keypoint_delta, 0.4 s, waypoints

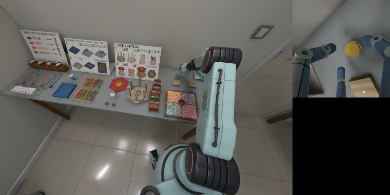R 332 655 732, -14 80 58, 18 60 -78, 62, tips 0 -19 147, 42 24 147, -42 24 146. Base. Camera 725, 0 84 54, 100 0 0

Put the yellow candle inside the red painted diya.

R500508501503501497500496504t500483500i489494500m511494500 B500500500
